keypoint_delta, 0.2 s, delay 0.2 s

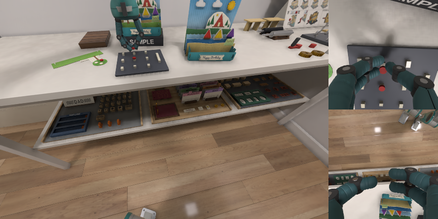R 307 -57 167, 0 100 0, -98 0 -18, 17, tips 0 -18 129, 12 16 131, -12 16 131. L -130 178 492, 1 100 1, 98 -1 19, 4, tips 0 12 146, 12 -6 145, -12 -12 147. Base. Head 18 50. Camera 219, 0 77 64, 100 0 0

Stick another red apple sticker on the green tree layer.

Rt500501501i500500500m500500500 L500470500495500499504500501t500496498i500500500m500504499 B500500500
